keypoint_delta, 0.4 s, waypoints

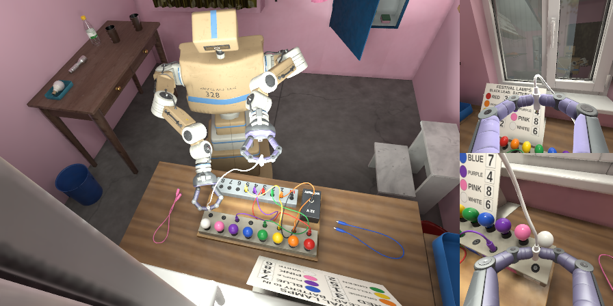R -175 939 441, 9 49 -87, -99 -2 -11, 5, tips 0 -12 129, 0 10 130. L 26 643 442, -2 5 -100, -100 -2 2, 5, tips 0 11 129, 0 -10 130. Base. Camera 1048, -8 80 60, 99 10 0

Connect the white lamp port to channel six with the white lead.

R499508500496499498506499500t500517488i500473479 L528543465518499498508499501t500490494i500516489
